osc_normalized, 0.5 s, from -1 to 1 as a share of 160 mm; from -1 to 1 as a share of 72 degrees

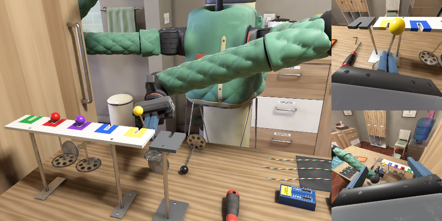R 538 -203 565, 80 54 -26, 59 -77 22, 110. L 808 45 150, 88 30 -36, 21 -94 -26, 4. Camera 1350 398 495, -81 -44 -39, -46 89 -5

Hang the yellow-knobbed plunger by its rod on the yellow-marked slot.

[0.000, -0.001, 0.000, 0.000, 0.000, 0.000, -1.00, 0.097, 0.047, -0.029, -0.167, -0.113, 0.070, 1.00]
